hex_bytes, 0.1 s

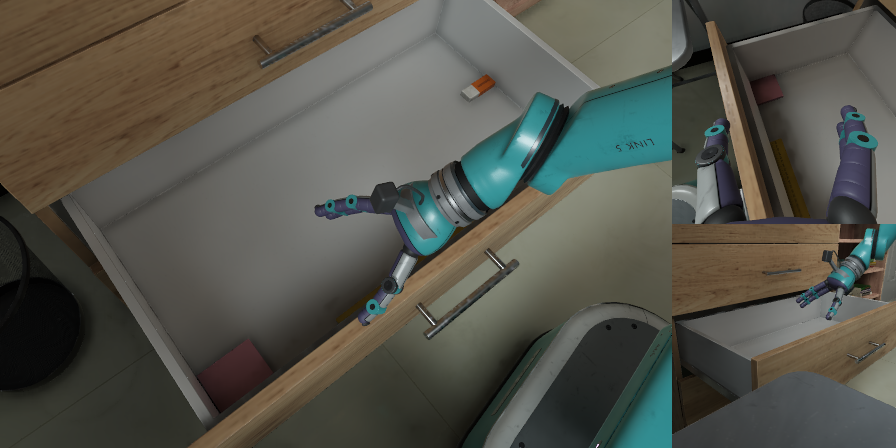R 35 524 219, -71 66 -22, -32 -3 95, 106, tips 0 -64 122, 10 63 123, -10 63 123. Camera 720, 4 89 45, 100 -4 0

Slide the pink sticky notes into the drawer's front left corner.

7747AD803800800800000800800800800800800800800800
